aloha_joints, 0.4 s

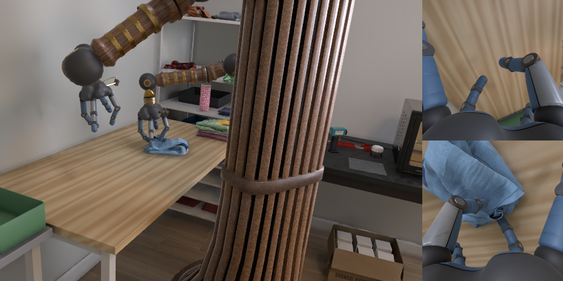R joints -5 46 -76 60 46 -87 3, 587 136 836, -8 -13 -99, 49 86 -16, 34, tips 0 -27 179, 146 0 158, 0 26 179, -143 0 160. L joints 93 53 -102 109 66 -95 81, 472 425 973, -13 -22 -97, -48 -84 26, 44, tips 0 32 179, 146 0 157, 0 -32 179, -145 0 159. Torso joints 557. Base. Camera -981 888 1427, 78 -54 -32, -54 -83 9
[1.616, 0.928, -1.784, 1.905, 1.155, -1.651, 1.415, 0.22, 0.000, 0.032, 0.179, 0.146, 0.000, 0.157, 0.000, -0.032, 0.179, -0.145, 0.000, 0.159, -0.082, 0.796, -1.326, 1.047, 0.796, -1.521, 0.055, 0.17, 0.000, -0.027, 0.179, 0.146, 0.000, 0.158, 0.000, 0.026, 0.179, -0.143, 0.000, 0.160, 0.557, 0.000, 0.000, 0.000]

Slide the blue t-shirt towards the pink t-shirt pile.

[1.615, 0.928, -1.784, 1.905, 1.154, -1.651, 1.415, 0.23, 0.000, 0.032, 0.179, 0.146, 0.000, 0.157, 0.000, -0.032, 0.179, -0.146, 0.000, 0.158, 0.009, 0.748, -1.336, 1.166, 0.734, -1.426, 0.063, 0.25, 0.000, -0.036, 0.179, 0.146, 0.000, 0.158, 0.000, 0.036, 0.179, -0.147, 0.000, 0.157, 0.557, 0.000, 0.000, 0.000]
